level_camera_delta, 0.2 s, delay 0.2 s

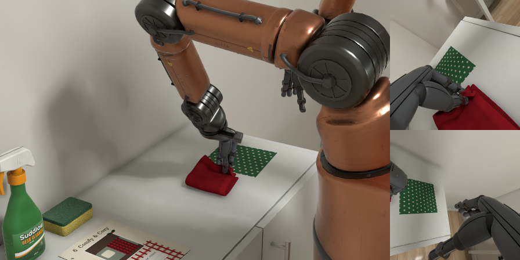R 219 526 1358, 0 100 0, -24 0 97, 81, tips 13 -10 103, 18 89 104, 3 90 105, -11 90 102. L 72 690 1355, -2 100 -3, -49 -3 -87, 1, tips 13 -29 106, 19 -43 106, 4 -42 107, -11 -38 103. Camera 726, 0 40 91, 100 0 0

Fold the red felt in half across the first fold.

R500500500 L500496500500500499499t502473489i497516493m501508496r500499500
